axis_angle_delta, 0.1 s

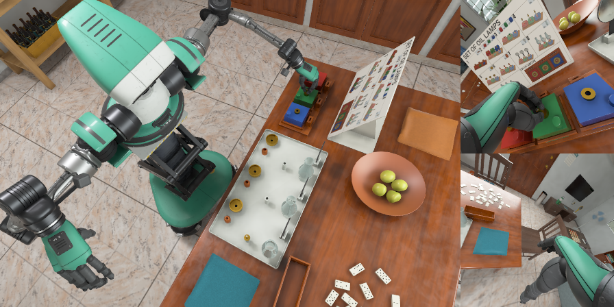R 397 -418 435, 0 0 -100, 94 -34 0, 96, tips 15 -12 123, 21 106 124, 4 106 125, -13 107 122, -28 104 102. L 427 551 89, 4 -1 -100, -95 -31 -3, 0, tips 15 -38 124, 24 -55 126, 6 -49 125, -10 -41 61, -22 -40 55. Base. Camera 755 -260 1092, -36 31 -88, 78 62 -10

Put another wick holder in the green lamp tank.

right position: 0.0 0.0 0.0; thumb: 0.0 0.0 0.0; index: 0.0 0.0 0.0; ring: 0.0 0.0 0.0
left position: 0.0 0.0 0.1; gripper: 0.0; thumb: 0.0 0.1 0.0; index: 0.0 -0.1 0.0; middle: 0.0 0.0 0.0; ring: 0.0 0.0 0.0; little: 0.0 0.0 0.0
base: 0.0 0.0 0.0
